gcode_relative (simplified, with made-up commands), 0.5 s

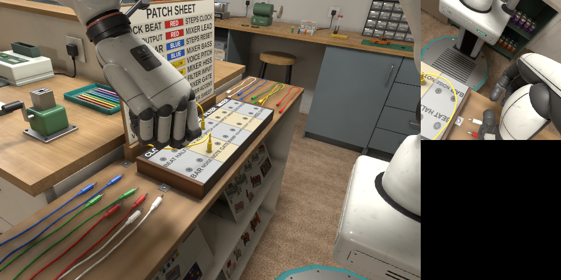R 521 227 145, 13 -11 -99, -99 1 -13, 8, tips 24 46 154, 25 88 157, 9 62 105, -14 57 93, -30 55 84. Base. Camera 234 579 421, 40 -76 -51, -87 -50 6

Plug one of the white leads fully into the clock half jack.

G91 G1 X-9.1 Y55.4 Z-67.7 A-15.9 B0.4 C7.4 S8.1
